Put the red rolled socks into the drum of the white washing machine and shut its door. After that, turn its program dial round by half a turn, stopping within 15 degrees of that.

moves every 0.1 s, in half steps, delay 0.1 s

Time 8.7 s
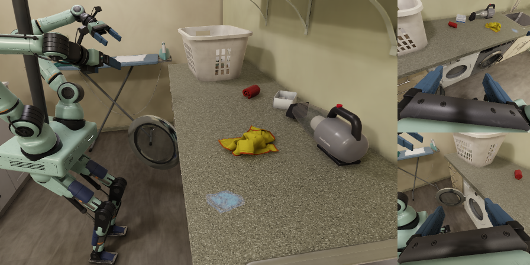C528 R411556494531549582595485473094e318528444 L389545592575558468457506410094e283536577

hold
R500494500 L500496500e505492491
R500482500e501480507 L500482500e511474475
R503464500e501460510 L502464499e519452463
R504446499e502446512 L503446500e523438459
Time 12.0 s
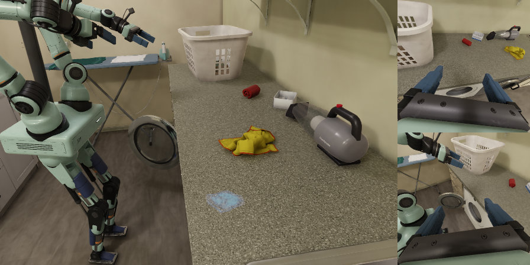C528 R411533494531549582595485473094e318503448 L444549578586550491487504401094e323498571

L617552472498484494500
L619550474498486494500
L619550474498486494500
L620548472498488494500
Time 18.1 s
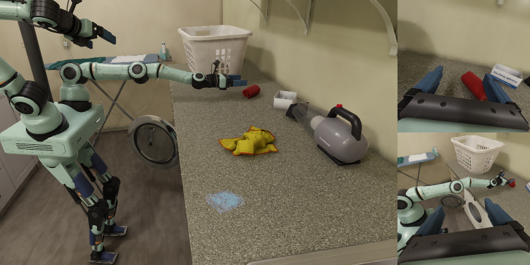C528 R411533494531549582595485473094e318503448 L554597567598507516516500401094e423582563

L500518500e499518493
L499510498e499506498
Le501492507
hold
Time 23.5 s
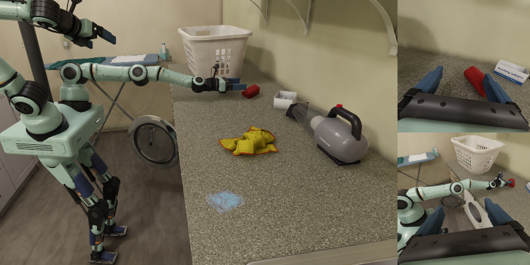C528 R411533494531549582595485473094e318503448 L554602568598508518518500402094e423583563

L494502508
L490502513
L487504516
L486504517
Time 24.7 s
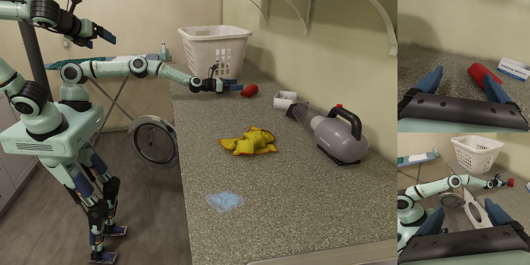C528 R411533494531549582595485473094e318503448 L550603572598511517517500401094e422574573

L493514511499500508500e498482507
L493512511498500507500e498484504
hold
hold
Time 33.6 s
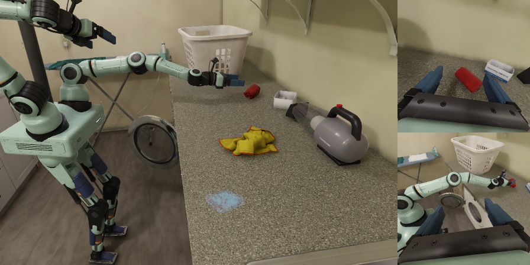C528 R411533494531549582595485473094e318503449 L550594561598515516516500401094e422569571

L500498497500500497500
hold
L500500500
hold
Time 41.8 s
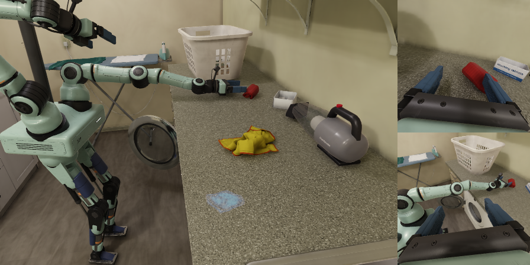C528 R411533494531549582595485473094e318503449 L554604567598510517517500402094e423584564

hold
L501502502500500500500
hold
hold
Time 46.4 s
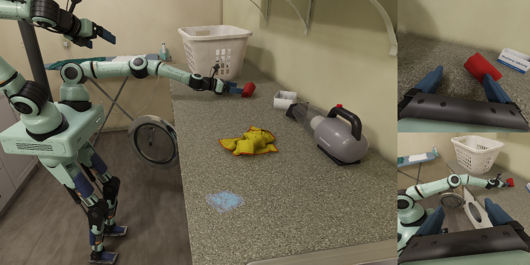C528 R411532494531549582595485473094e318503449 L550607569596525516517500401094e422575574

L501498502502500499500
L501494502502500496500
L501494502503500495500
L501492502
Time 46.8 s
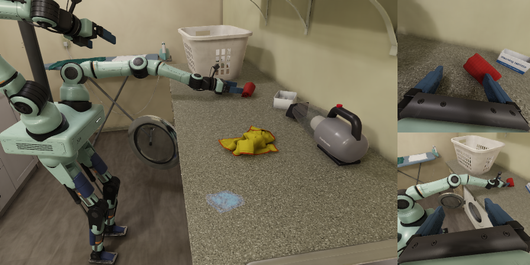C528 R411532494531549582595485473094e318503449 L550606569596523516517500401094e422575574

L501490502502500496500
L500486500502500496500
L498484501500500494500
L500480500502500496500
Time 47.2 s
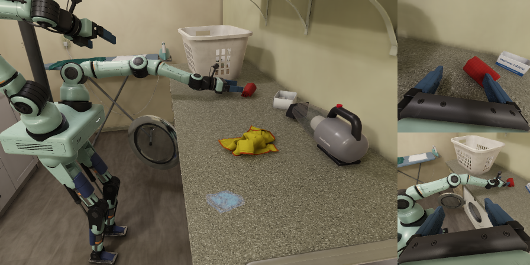C528 R411532494531549582595485473094e318503449 L550604569597520516517500401094e422574574

L499476498502500496500
L501468492502500496500
L499462483500500494500
L500462469500500494500
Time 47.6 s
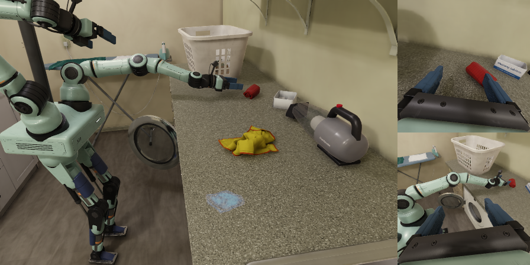C528 R411532494531549582595485473094e318503449 L550600568597518516517501401094e422572575

L502466459500500494500
L503478466
L502490480
hold
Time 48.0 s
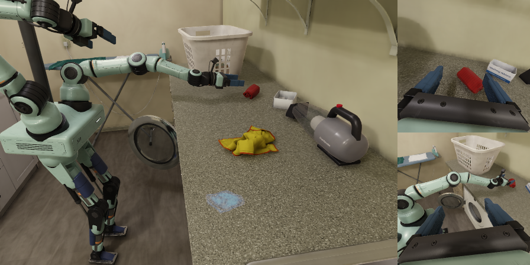C528 R411533494531549582595485473094e318503449 L550594562597515517517501401094e422570572

L500502500
hold
L501502502
L512506505502500499500
L523512512500500497500
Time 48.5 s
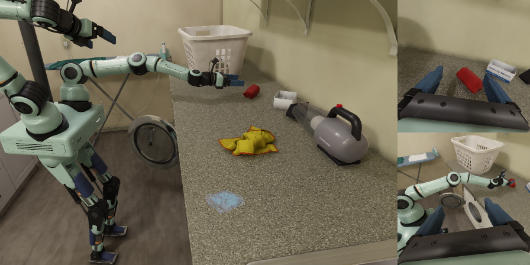C528 R411532494531549582595485473094e318503449 L550594562598515516517501401094e422570572

L526518512
L519518510500500497500
L508520504502502496500
L503522500500500494500
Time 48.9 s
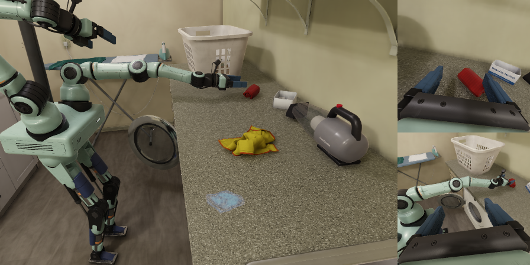C528 R411533494531549582595485473094e318503449 L554597564598513516516501401094e423579564

L500522500
L499520498500500497500
hold
hold
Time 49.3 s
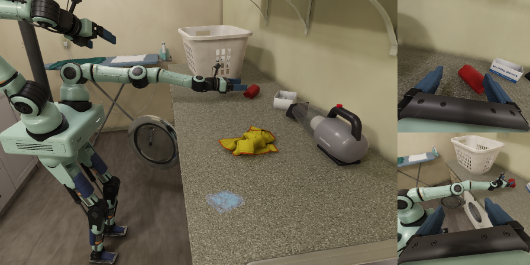C528 R411533494531549582595485473094e318503449 L554601564598511516516500401094e423584561

hold
hold
L500504500
L498506504498500501500
L495508507
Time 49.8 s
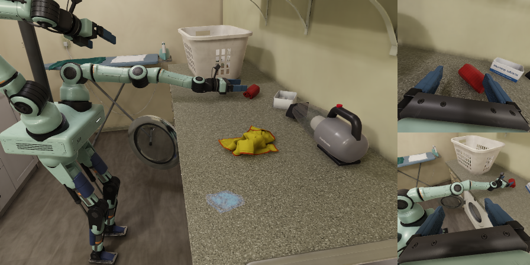C528 R411532494531549582595485473094e318503449 L554601564598511516516501401094e423584562

L491506511498500501500
L487508513500500503500
L486506514
L484508516498500504500
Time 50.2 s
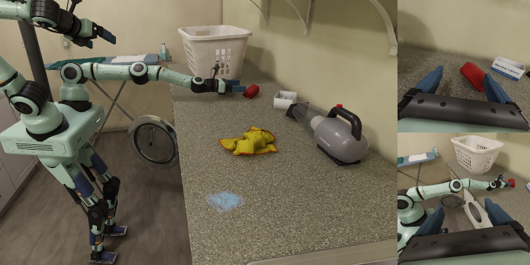C528 R411532494531549582595485473094e318503449 L552603566598512516516500401094e423579570

L485508513
L489506512
hold
hold
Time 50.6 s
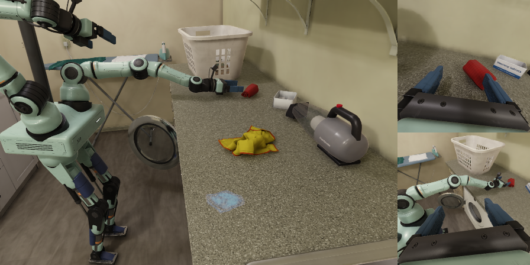C528 R411532494531549582595485473094e318503449 L550604568598513516516500401094e422576575

hold
L498504501500500503500
L497506505500500506500
L494508508
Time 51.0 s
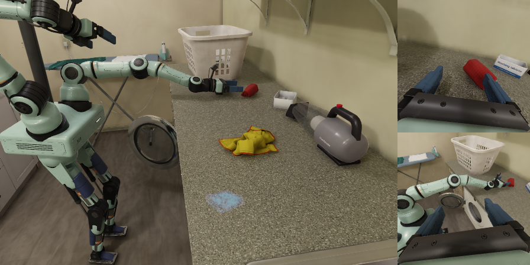C528 R411533494531549582595485473094e318503449 L550604568598514516516499401094e422575575

L492508512500500506500
L490508513501500507500
L490506513501498507500
L494502508
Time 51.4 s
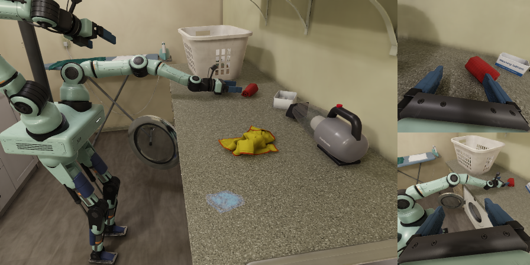C528 R411533494531549582595485473094e318503449 L548605570597517516516500401094e422574577

hold
hold
hold
L500482497500502497500
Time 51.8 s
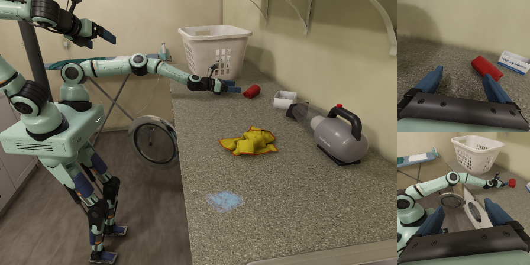C528 R411533494531549582595485473094e318503449 L548606571597519517517500401094e421572579

L502464490499502493500
L513450481501502489500
L524454472501500489500
L532470473501500492500
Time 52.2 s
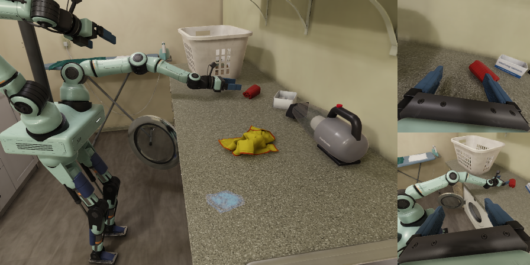C528 R411532494531549582595485473094e318503449 L549600569598515516516500401094e422572576

L536488478500500494500
L527504485502500496500
L512514490
L500520497
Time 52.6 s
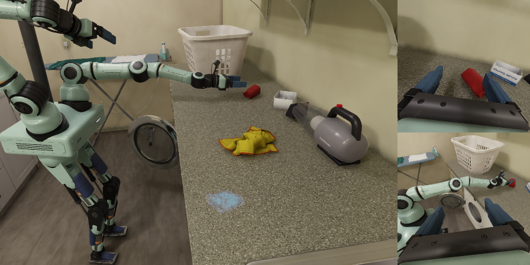C528 R411533494531549582595485473094e318503449 L554598565598511516516500401094e423582563

L498526501
L497530503
L497530500500500503500
L497524500498500504500
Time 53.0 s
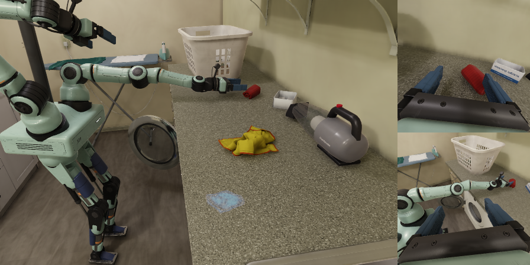C528 R411533494531549582595485473094e318503449 L554602565598511516516500401094e422585562

L497518500500500506500
L497514500500500506500
hold
L500506500
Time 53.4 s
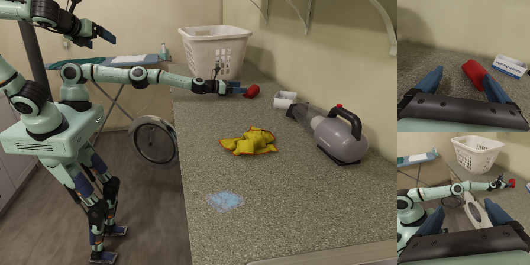C528 R411532494531549582595485473094e318503449 L554605565598513516516500401094e423585562

L501504502
hold
hold
hold
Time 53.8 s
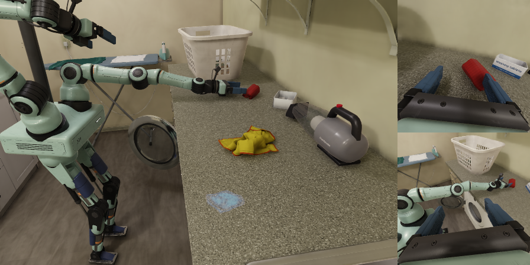C528 R411533494531549582595485473094e318503449 L554605565598514516516500401094e422586561

L498510501500500506500
L495516504499500511500
L494516505500498516500
L492516506500498516500
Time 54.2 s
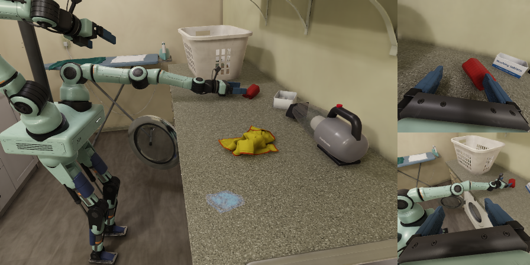C528 R411532494531549582595485473094e318503449 L553606565597516515516499401094e423585562

L491516508500500516500
L488516510499500514500
hold
hold
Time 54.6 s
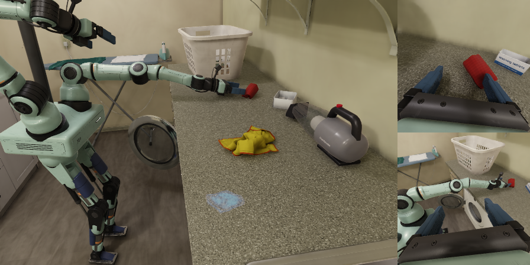C528 R411532494531549582595485473094e318503449 L552607566596525515516499401094e423579569

hold
L500510503
hold
L500512503504500505500
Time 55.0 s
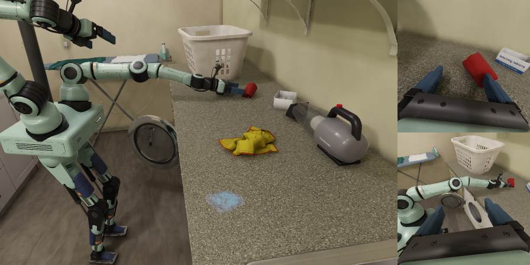C528 R411532494531549582595485473094e318503449 L551607567595526515516498401094e423579569

L500516503502500506500
L501518502504500507500
L501522502502498509500
L501524502502498509500
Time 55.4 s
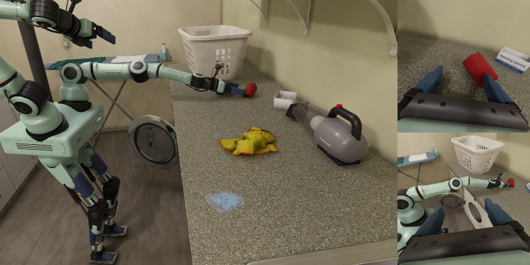C528 R411532494531549582595485473094e318503449 L552608567595527515516498401094e423580567

hold
L500520503504500507500
L498520501505500506500
L498520501
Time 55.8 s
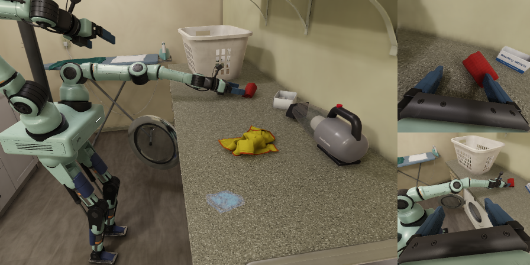C528 R411532494531549582595485473094e318503449 L552608567595529514515497401094e423581565

hold
hold
hold
hold
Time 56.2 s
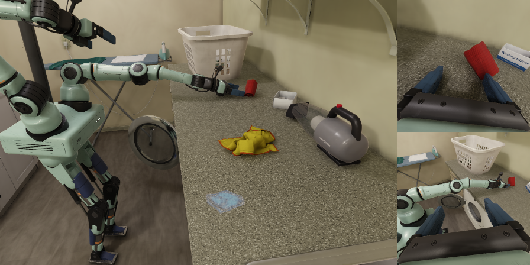C528 R411533494531549582595485473094e318503449 L552610567594531515515499401094e423581566

hold
hold
hold
hold
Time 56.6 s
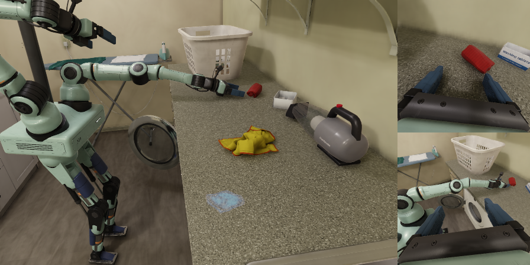C528 R411532494531549582595485473094e318503449 L552610567594531515516500401094e423581566

L500488500502504496500
L497472500502508493500
L492452499504512489500
L489442499504516489500
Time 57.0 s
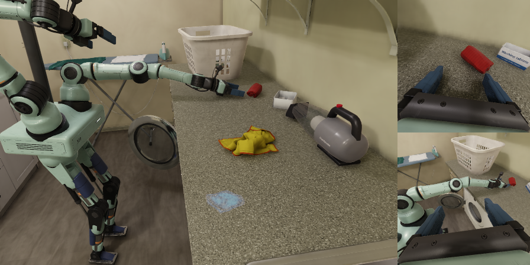C528 R411533494531549582595485473094e318503449 L551609567594530514514500401094e423578569

L487444497504516489500
L490454498502512490500
L495472497502508493500
hold
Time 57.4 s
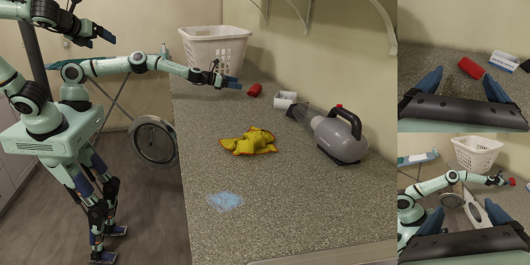C528 R411532494531549582595485473094e318503449 L549598566597523506505502400094e421569580

hold
hold
hold
E494499
E476495
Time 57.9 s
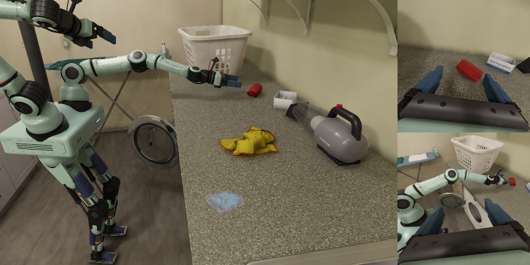C528 R411532494531549582595485473094e318503449 L549597566597522504504502400094e421569580

E447490
E415483
E384477
E359472
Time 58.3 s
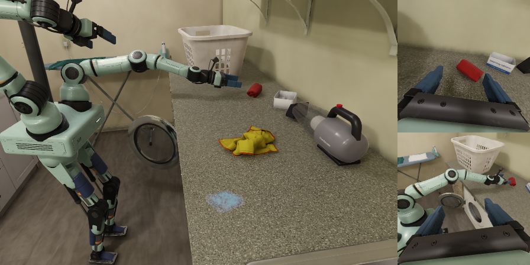C528 R411532494531549582595485473094e318503449 L549597566597522504504502400094e421569580

E342469
E334467
L498500499 E335467
E345469
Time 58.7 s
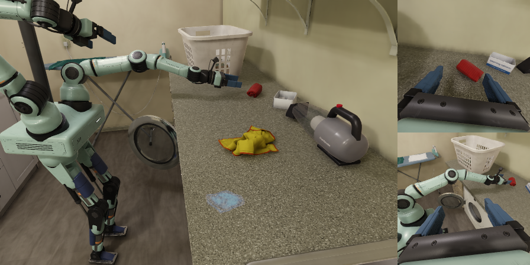C528 R411532494531549582595485473094e318503449 L549597566597522504504502400094e421569581

E364473
E391478
E424485
hold
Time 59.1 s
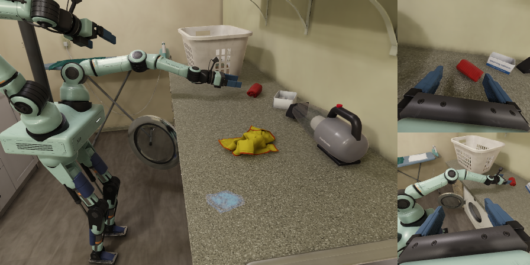C528 R411532494531549582595485473094e318503449 L549597566597522504504502400094e420568581

hold
hold
hold
hold
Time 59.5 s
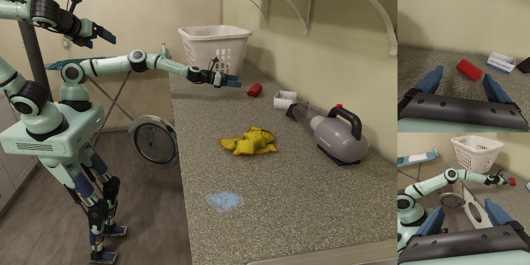C528 R411532494531549582595485473094e318503449 L549597566597522504504502400094e420568581

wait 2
R520510490501508502500
R541520481501516502500
R572534465502528503500
R593544456504536502500
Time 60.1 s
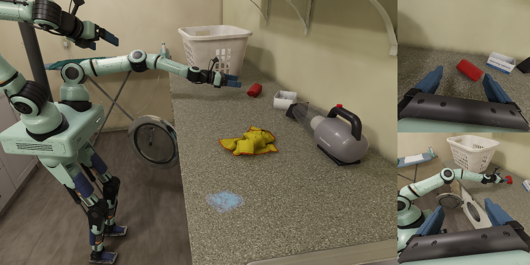C528 R415535492535549580594486467094e320502449 L549597566597522504504502400094e420568581

R607552448504542502500
R611554445504544502500
R613554443502546503500
R613556441502546503500
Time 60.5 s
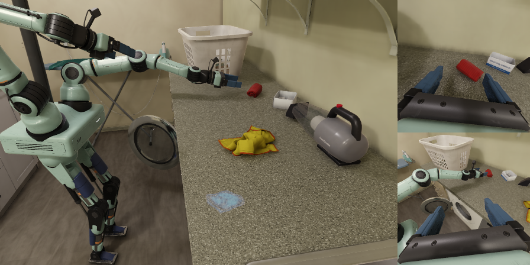C528 R437545481555548568581489442094e331501449 L549597566597522504504502400094e420568581

R613556441504546502500
R613556441504546502500
R612556442504546502500
R610556440504546502500
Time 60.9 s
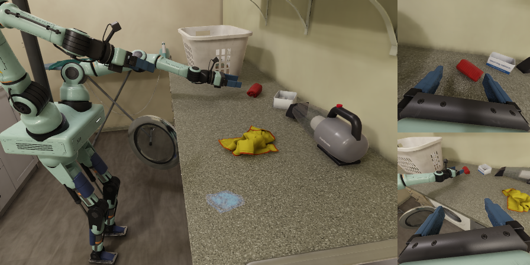C528 R457555471571547552562492422094e345502447 L549597566597522504504502400094e420568581

R610554440504546502500
R609554439504546502500
R610554440502546503500
R610554440501546502500
